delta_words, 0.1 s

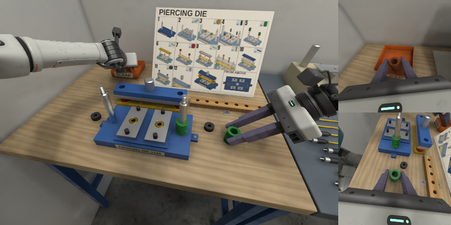R 179 331 250, -67 73 12, 18 -1 98, 41. L -202 328 642, -11 58 81, 99 0 13, 45. Base. Head -3 45. Camera 366, 0 70 71, 100 0 0

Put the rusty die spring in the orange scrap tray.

R right 0 tipaway 0 close 18 L down 1 tipaway 0 open 7 B500500500
